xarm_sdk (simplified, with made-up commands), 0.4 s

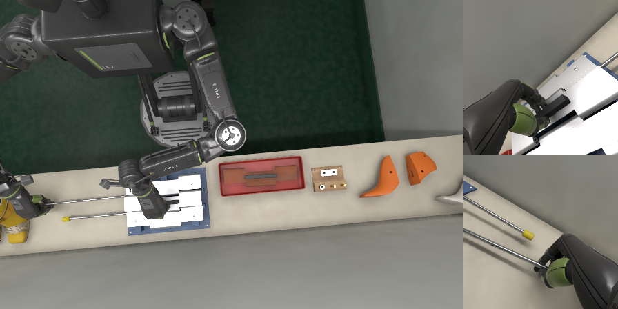R 504 -376 893, -1 18 -98, 100 1 -1, 0, tips 8 45 121, 18 46 122, 7 44 66, -10 42 60, -22 40 55. L 533 39 946, -2 17 -98, -100 -2 1, 9, tips 14 -35 125, 24 -58 125, 5 -59 125, -10 -43 56, -22 -42 51. Base. Camera 470 295 1861, -9 1 -100, 9 100 0
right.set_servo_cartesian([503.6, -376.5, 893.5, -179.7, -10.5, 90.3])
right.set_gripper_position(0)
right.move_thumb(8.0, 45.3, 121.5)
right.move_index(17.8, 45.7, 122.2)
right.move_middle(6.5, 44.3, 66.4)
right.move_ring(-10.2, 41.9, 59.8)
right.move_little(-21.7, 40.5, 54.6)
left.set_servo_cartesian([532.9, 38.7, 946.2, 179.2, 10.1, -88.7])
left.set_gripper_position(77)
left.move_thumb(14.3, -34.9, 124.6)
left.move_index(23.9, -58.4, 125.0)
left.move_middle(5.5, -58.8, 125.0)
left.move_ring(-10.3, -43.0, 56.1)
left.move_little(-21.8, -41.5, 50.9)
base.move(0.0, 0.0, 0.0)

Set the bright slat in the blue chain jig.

right.set_servo_cartesian([503.4, -376.3, 894.1, -179.7, -10.7, 90.3])
right.move_thumb(17.4, 43.4, 123.2)
right.move_index(16.3, 51.7, 124.5)
right.move_middle(6.5, 44.4, 67.1)
right.move_ring(-10.3, 41.7, 59.9)
right.move_little(-20.8, 40.5, 54.0)
left.set_servo_cartesian([531.6, 38.2, 932.0, 178.9, 9.7, -88.6])
left.set_gripper_position(0)
left.move_thumb(16.3, -55.9, 116.6)
left.move_index(22.1, -48.3, 121.2)
left.move_middle(5.2, -48.1, 120.0)
left.move_ring(-10.4, -43.2, 56.0)
left.move_little(-21.3, -41.1, 51.6)
